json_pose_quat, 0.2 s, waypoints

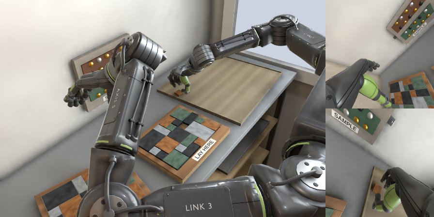R 593 -207 32, 4 0 -100, 98 -21 4, 21, tips 17 22 107, 16 72 108, 6 43 74, -10 40 66, -21 39 59. L 513 259 275, 14 30 -94, -99 0 -15, 96, tips 15 12 123, 21 -106 124, 4 -106 125, -13 -107 122, -28 -104 102. Base. Camera 45 570 701, 50 -60 -63, -80 -60 -5
{"right": {"position": [0.593, -0.207, 0.032], "rotation": [0.011, 0.779, 0.627, 0.015], "gripper": 0.021, "thumb": [0.017, 0.022, 0.107], "index": [0.016, 0.072, 0.108], "middle": [0.006, 0.043, 0.074], "ring": [-0.010, 0.040, 0.066], "little": [-0.021, 0.039, 0.059]}, "left": {"position": [0.513, 0.259, 0.275], "rotation": [0.159, -0.706, 0.688, 0.054], "gripper": 0.096, "thumb": [0.015, 0.012, 0.123], "index": [0.021, -0.106, 0.124], "middle": [0.004, -0.106, 0.125], "ring": [-0.013, -0.107, 0.122], "little": [-0.028, -0.104, 0.102]}, "base": [0.000, 0.000, 0.000]}

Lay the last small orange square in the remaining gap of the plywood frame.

{"right": {"position": [0.596, -0.212, 0.015], "rotation": [0.014, 0.782, 0.623, 0.016], "index": [0.016, 0.073, 0.108]}}
